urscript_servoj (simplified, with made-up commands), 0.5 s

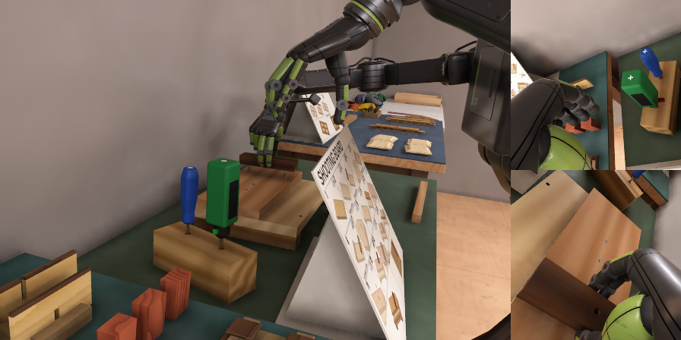R joints 78 33 -86 68 110 -59 -56, 570 -122 115, 2 -1 -100, 17 99 0, 34, tips 15 20 124, 24 69 126, 6 69 125, -10 43 56, -22 42 51. L joints 82 82 -58 116 74 -85 43, 442 397 320, 0 -1 -100, -98 -20 0, 72, tips 15 -3 125, 21 -91 126, 4 -90 125, -12 -92 122, -28 -93 108. Torso joints 444. Base. Camera 399 1058 408, 17 -95 -26, -98 -19 7
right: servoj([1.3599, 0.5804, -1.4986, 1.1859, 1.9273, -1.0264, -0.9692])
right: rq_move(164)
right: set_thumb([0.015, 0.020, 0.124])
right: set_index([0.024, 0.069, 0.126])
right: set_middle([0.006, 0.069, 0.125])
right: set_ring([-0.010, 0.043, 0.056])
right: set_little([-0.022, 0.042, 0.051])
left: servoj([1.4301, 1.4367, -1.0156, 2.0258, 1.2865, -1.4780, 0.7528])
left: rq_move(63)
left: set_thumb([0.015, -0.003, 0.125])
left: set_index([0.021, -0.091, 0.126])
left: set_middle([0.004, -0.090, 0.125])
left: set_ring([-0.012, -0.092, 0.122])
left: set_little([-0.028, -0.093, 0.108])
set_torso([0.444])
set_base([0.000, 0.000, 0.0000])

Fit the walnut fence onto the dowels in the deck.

right: servoj([1.3581, 0.5854, -1.4973, 1.1887, 1.9272, -1.0269, -0.9719])
right: rq_move(203)
right: set_thumb([0.017, 0.049, 0.116])
right: set_index([0.022, 0.055, 0.122])
right: set_middle([0.006, 0.054, 0.120])
right: set_little([-0.021, 0.041, 0.051])
left: set_little([-0.028, -0.092, 0.108])
set_base([0.000, 0.000, 0.0001])
